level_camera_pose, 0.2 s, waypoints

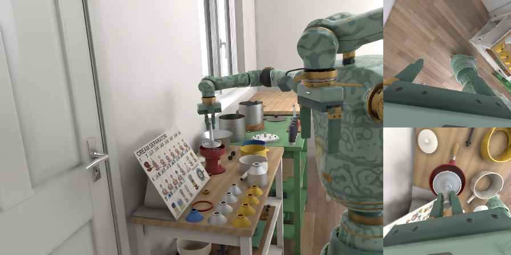R 60 435 1740, 0 100 0, 99 0 17, 17. L 259 238 764, 0 100 0, -16 0 99, 110. Base. Camera 662, -2 24 97, 100 8 0
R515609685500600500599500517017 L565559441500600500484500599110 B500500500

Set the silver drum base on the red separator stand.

R515608685500600500599500517000
